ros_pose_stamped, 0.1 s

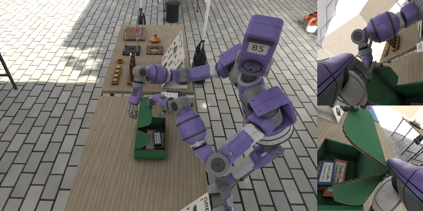R 598 -169 145, -12 2 -99, 55 83 -5, 96, tips 15 -12 123, 21 105 125, 4 106 125, -12 106 122. L 516 -41 262, 31 -23 -92, -35 87 -33, 57, tips 15 -11 124, 21 -83 125, 4 -83 125, -13 -83 122. Base. Camera 647 856 1108, -12 -73 -67, -99 14 1
right_pose: {position: {x: 0.5983, y: -0.1688, z: 0.1453}, orientation: {x: -0.288, y: -0.955, z: 0.007, w: 0.063}}
right_gripper: {position: 0.0960}
right_thumb: {thumb_x: 0.0147, thumb_y: -0.0118, thumb_z: 0.1226}
right_index: {index_x: 0.0210, index_y: 0.1049, index_z: 0.1245}
right_middle: {middle_x: 0.0035, middle_y: 0.1065, middle_z: 0.1253}
right_ring: {ring_x: -0.0123, ring_y: 0.1065, ring_z: 0.1215}
left_pose: {position: {x: 0.5160, y: -0.0408, z: 0.2622}, orientation: {x: -0.204, y: 0.959, z: -0.146, w: 0.131}}
left_gripper: {position: 0.0573}
left_thumb: {thumb_x: 0.0154, thumb_y: -0.0105, thumb_z: 0.1243}
left_index: {index_x: 0.0212, index_y: -0.0825, index_z: 0.1255}
left_middle: {middle_x: 0.0036, middle_y: -0.0832, middle_z: 0.1252}
left_ring: {ring_x: -0.0126, ring_y: -0.0834, ring_z: 0.1220}
base: {forward: 0.0000, left: 0.0000, turn_left: 0.000}

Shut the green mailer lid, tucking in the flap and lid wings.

right_pose: {position: {x: 0.5961, y: -0.1693, z: 0.1452}, orientation: {x: -0.289, y: -0.955, z: 0.008, w: 0.063}}
right_gripper: {position: 0.0955}
right_thumb: {thumb_x: 0.0147, thumb_y: -0.0119, thumb_z: 0.1226}
right_index: {index_x: 0.0207, index_y: 0.1050, index_z: 0.1245}
right_middle: {middle_x: 0.0036, middle_y: 0.1064, middle_z: 0.1250}
right_ring: {ring_x: -0.0123, ring_y: 0.1067, ring_z: 0.1215}
left_pose: {position: {x: 0.5137, y: -0.0399, z: 0.2497}, orientation: {x: -0.199, y: 0.952, z: -0.160, w: 0.168}}
left_gripper: {position: 0.0577}
left_thumb: {thumb_x: 0.0152, thumb_y: -0.0107, thumb_z: 0.1239}
left_index: {index_x: 0.0214, index_y: -0.0833, index_z: 0.1255}
left_ring: {ring_x: -0.0126, ring_y: -0.0833, ring_z: 0.1220}
